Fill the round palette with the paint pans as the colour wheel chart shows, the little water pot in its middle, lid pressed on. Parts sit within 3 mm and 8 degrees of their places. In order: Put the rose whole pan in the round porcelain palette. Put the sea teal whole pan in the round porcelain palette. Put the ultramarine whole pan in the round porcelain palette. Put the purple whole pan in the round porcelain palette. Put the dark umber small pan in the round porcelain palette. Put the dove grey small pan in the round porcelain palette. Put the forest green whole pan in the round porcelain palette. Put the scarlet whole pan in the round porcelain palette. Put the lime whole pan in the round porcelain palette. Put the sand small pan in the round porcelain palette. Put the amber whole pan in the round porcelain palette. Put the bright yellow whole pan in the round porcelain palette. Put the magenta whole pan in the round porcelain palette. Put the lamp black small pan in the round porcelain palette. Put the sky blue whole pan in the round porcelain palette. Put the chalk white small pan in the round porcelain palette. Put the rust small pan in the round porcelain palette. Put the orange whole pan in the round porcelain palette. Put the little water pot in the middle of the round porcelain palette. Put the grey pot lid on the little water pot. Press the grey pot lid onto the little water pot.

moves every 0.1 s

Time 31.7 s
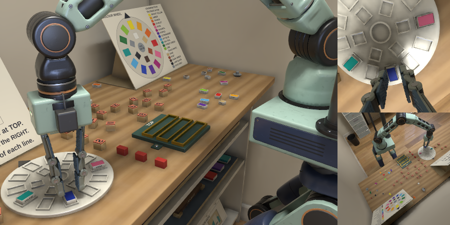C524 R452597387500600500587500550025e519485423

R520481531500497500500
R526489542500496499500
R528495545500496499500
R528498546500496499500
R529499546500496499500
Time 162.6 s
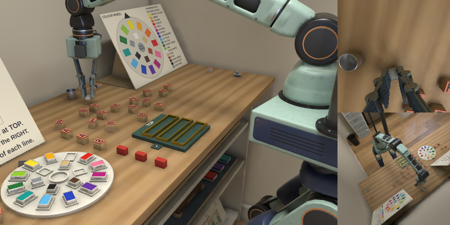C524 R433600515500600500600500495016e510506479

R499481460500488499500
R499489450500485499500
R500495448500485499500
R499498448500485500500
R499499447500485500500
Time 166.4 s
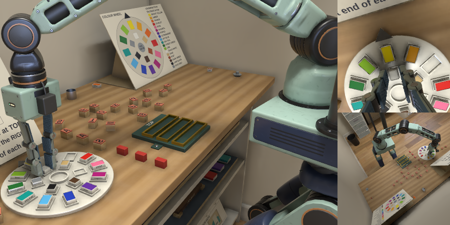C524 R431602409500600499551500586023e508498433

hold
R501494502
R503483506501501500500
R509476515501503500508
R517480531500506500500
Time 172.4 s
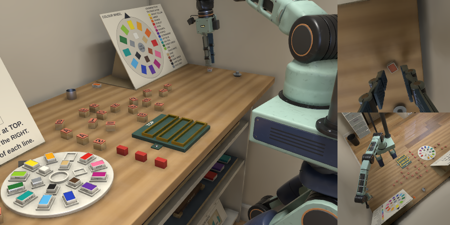C524 R544598610515599497538497592031e560518528

R499507500495472498500
R500513500497483498500
R500519500
R500514500
hold
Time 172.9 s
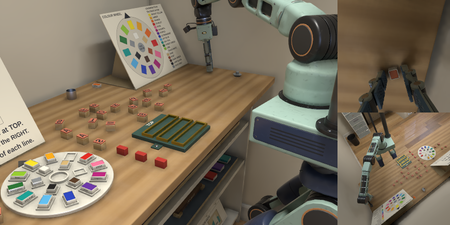C524 R544605610517598497518500598031e559523529

hold
hold
R500500500500500500479
hold
hold
hold
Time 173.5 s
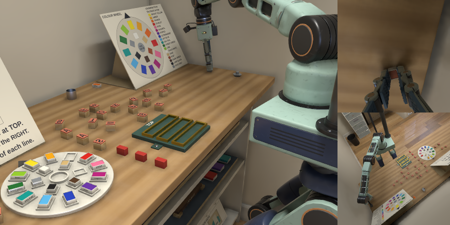C524 R544604610517598497518500598017e559523529

hold
hold
R500497499
R500485498
R497472495500499500500
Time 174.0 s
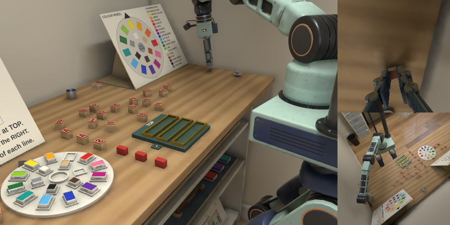C524 R543600609517598497518499598016e559520529

R491474481500497500500
R484483467500496500500
R480490457500496500500
R479494453499496500500
R477497451499495500500
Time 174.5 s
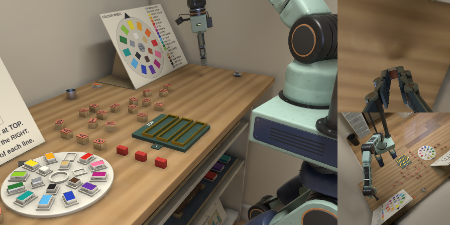C524 R535593592517599499511499599016e556495516

R476499450499495500500
R476500449499495500500
R477500449499495500500
R477500450499496500500
R476500449499496500500
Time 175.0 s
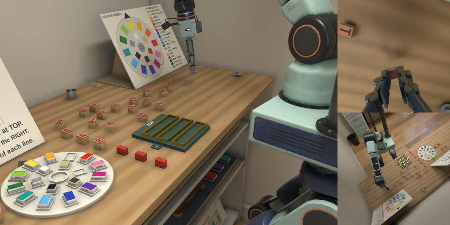C524 R521593561517599501501499600016e552479500

R477500450499495500500
R477500450499495500500
R476500450499495500500
R476499450499495500500
R476500450499495500500
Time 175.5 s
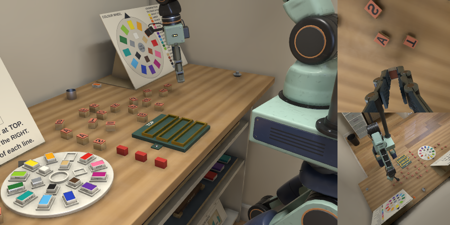C524 R508593534517599502491499600016e548471487

R477500451499495500500
R477500450499495500500
R477500450499495500500
R477500450499496500500
R477500450499496500500
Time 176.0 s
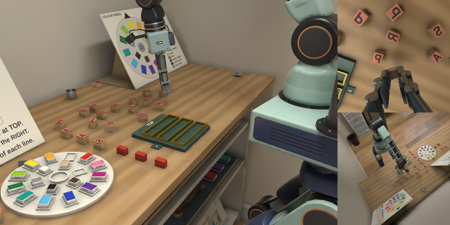C524 R497593509517599503483499599016e544467475

R477500450500495500500
R477500450500495501500
R476500450499495501500
R477500450499495500500
R476500450499495500500
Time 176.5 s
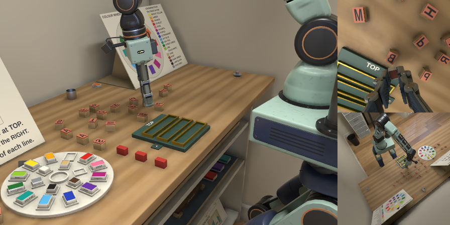C524 R483593479516599505473499596016e539467466

R476500450500495500500
R477500450500496500500
R477500450499496500500
R477500450499495500500
R477501451500495500500
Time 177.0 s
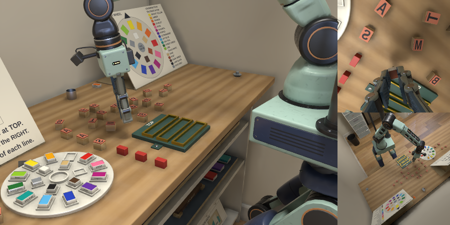C524 R470593451516598507464500593016e530472456

R477501450500495500500
R477500449499495500500
R477500450499495501500
R477501451500495501500
R477503450500495500500
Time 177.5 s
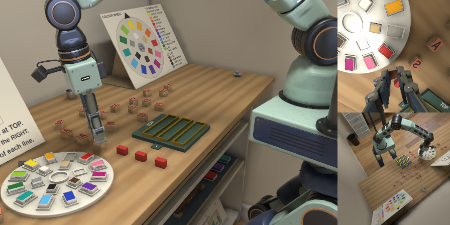C524 R457593424516598508455500590016e520480445

R478507452500495500500
R483512463500496500500
R489518476499497501500
R494516488499499501500
hold
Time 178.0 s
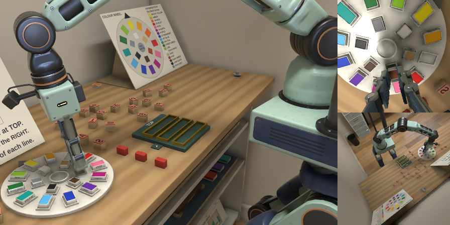C524 R450600409516598509451500587016e511492435

R500501500
hold
hold
R500501500
R500502500500499500500
R500505500
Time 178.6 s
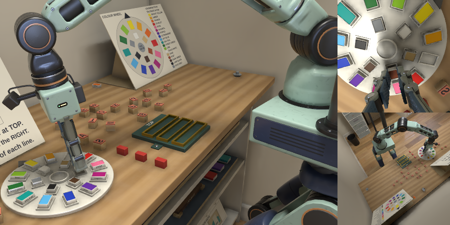C524 R450600409515598509450500587016e511492435

R500507500
R500506500
hold
hold
R500500500
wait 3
R500500500500500500514
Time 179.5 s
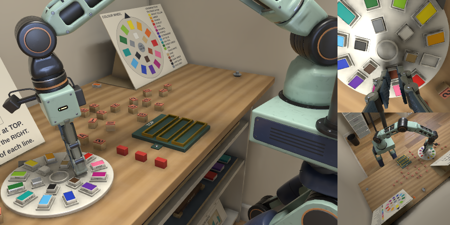C524 R450602409515598509450500587016e511493435

R500500500500500500507
hold
hold
R499499500
R499490504500501501500
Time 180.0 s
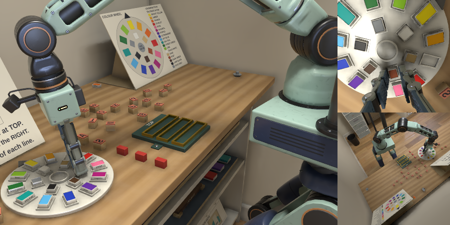C524 R450601409515598509450500587023e511493435

R499479510501503501513
R498478526502505502500
R495485543502508504500
R493492553502509505500
R493497553502509505500
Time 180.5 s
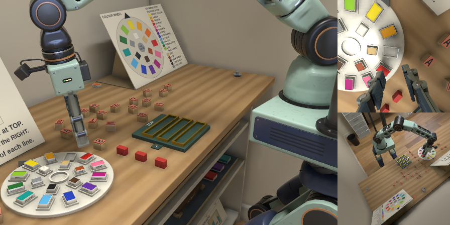C524 R447593429509599511462494592036e516485442

R493499552503509504500
R493499554503509505500
R493500553502509505500
R493500553502509505500
R493500553502509505500
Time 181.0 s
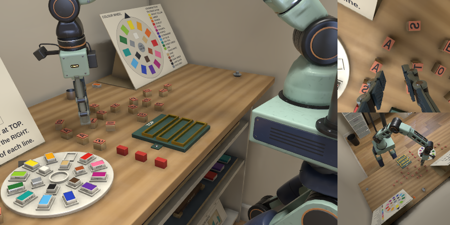C524 R444593458503599513480487597036e519482452

R493500554502509505500
R493500553502509506500
R493500554502509506500
R493499554502509505500
R493500553501509505500
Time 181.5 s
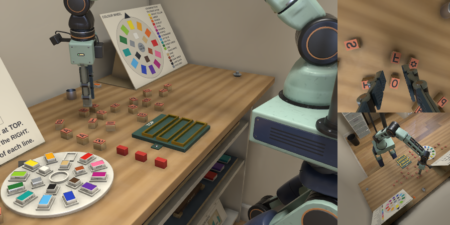C524 R440593488496599516498484599036e520483463

R493500554501509506500
R493500553501509506500
R493500552501509506500
R493500553501509506500
R493499554501509506500
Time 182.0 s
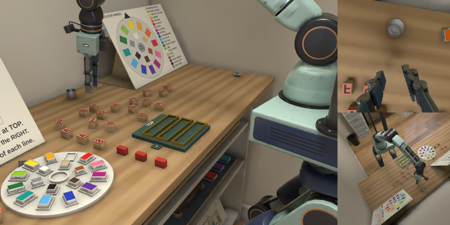C524 R436593517488598519517484597036e520488475

R494500553501509506500
R493501553501509506500
R493501553500509507500
R494502552500508507500
R494504550501508506500
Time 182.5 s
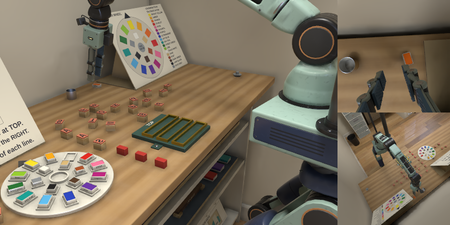C524 R433593546481596521535487593036e519499488

R495510537501506505500
R496514523500504503500
R498510510500502502500
hold
hold
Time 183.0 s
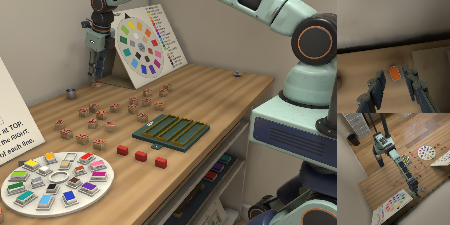C524 R431598555478595522540488591036e518508494

hold
R498506501500501500500
R497512502500502500500
R498517502
R500515501
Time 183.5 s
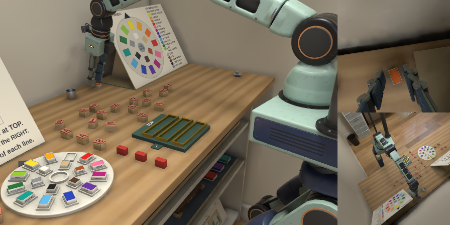C524 R430603556479595522542488590036e516511494

R500509500
R500503500
hold
hold
R500500500500500500476
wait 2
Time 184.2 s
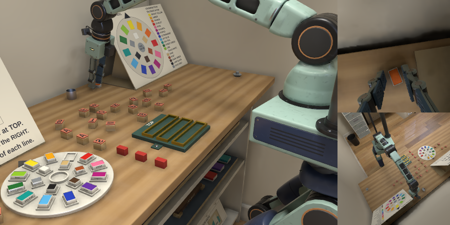C524 R430604556479595523542488590029e516512495

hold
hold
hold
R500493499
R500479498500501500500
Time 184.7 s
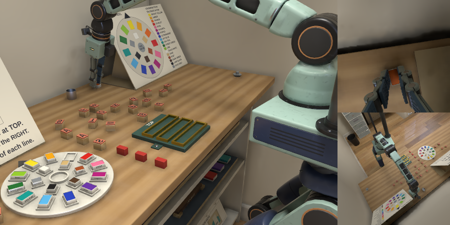C524 R430604556479595523542488590018e516512494

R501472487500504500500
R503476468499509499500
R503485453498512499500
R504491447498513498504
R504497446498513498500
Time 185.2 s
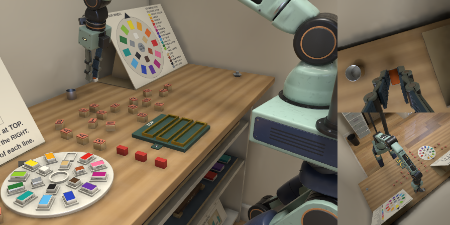C524 R432593537483595524556489582019e517496482

R504500447498513499490
R504500446498513499504
R504499447498513499500
R504500446499514499500
R504501447499513498500
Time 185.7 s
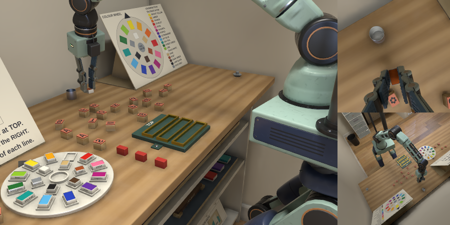C524 R434593508490596525575491565018e515488463

R504500446499513499500
R504501446499513499500
R504500448500513499500
R504500447500513499500
R504500447500513499500
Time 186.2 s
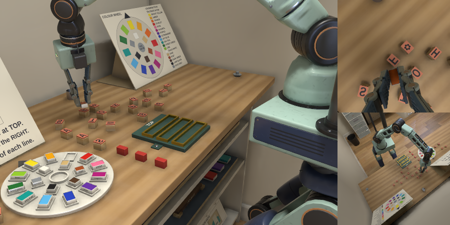C524 R436593479498596527589490544018e515486445

R504500447500513499500
R503501447500513500500
R504501446501513500500
R504501447501513499500
R504501447501513499500
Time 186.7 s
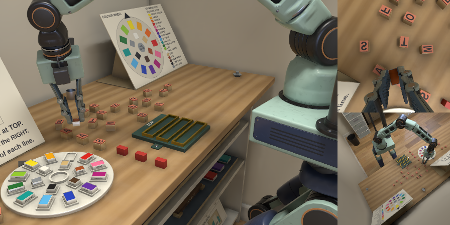C524 R438593449505596528597489521018e514489429

R504503448501512500500
R504506448501512500500
R503512458501511500500
R502518475501507500500
R501516489500504500500
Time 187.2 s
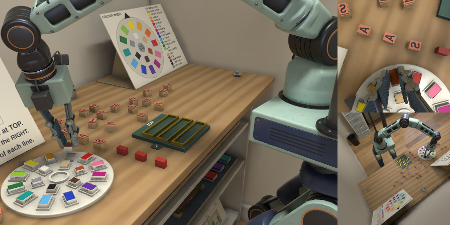C524 R440598426511595529599488500018e513497417

hold
hold
hold
hold
R500500500503500501500
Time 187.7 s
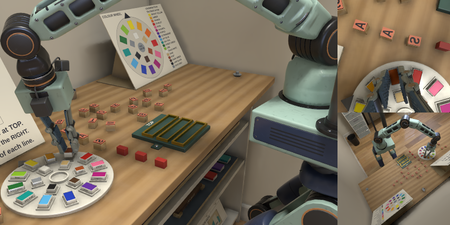C524 R440600425512595529599488499018e512498417

R500500499507499502500
R500500498509499502500
R500500498508500502500
hold
hold
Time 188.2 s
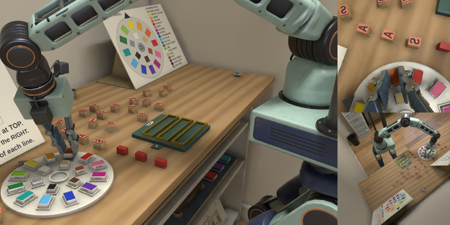C524 R440599425508591540600492498018e514500411

hold
hold
R499500499
R499502498
R500505498
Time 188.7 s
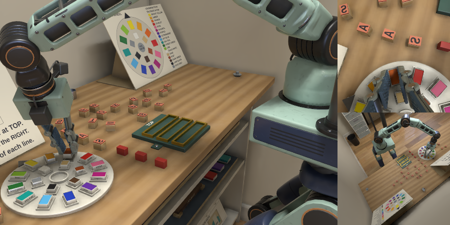C524 R440600424508591540600492498018e513501411

R500507499
hold
R500503500
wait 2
R501501500501500500500
R501500501
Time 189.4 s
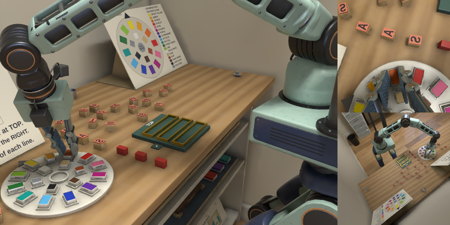C524 R440601424508591540600492498018e513501410

hold
hold
R500501500
R500503500
hold
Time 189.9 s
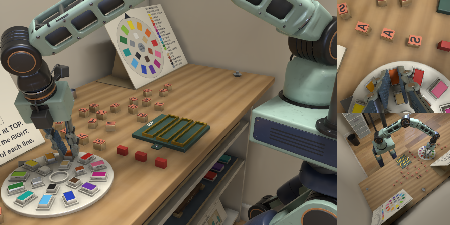C524 R440601424508591540600492498018e513501410

hold
R500500500500500500515
R500500500500500500507
hold
hold
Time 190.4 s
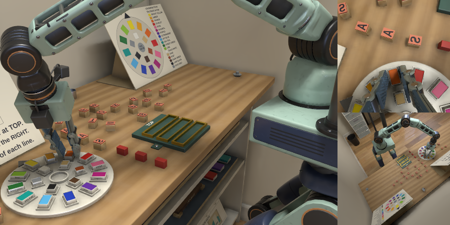C524 R440601424508591540600492498025e513501410

R500499500
R499489503499498500500
R497478510499496500523
R494478526498494500500
R491486541497491499500
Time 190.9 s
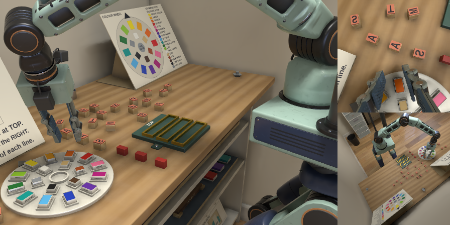C524 R438594432505592539599492506043e515496414

R489492548497489500500
R488495550497489500500
R488497550497489500500
R488499550497489500500
R488499550497488501500
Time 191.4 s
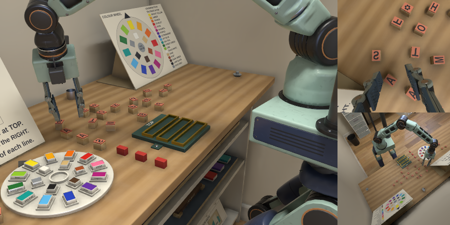C524 R432592460498594533596492528048e513490430

R488498549498488501500
R488498550498489501500
R488499550498489501500
R489499550498488501500
R489499550498488501500
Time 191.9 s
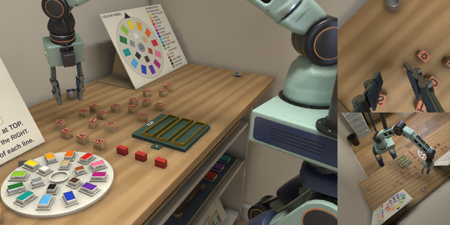C524 R426591487490596527587495549048e512490448

R488499550499489501500
R488499550499489502500
R488499550499488502500
R488499550499488502500
R489501548499489502500
